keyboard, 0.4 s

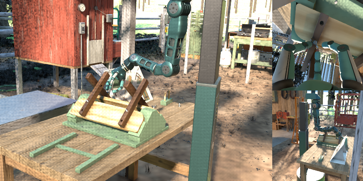R -138 477 1905, -40 70 -59, 75 -13 -65, 31, tips 0 -27 151, 20 11 151, -19 11 150. Base. Camera 641, 1 25 97, 100 -4 0

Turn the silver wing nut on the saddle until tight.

> a12 w3 k5 e10 l8 x5 thumb 0 -6 3 index 9 5 5 middle -10 6 6
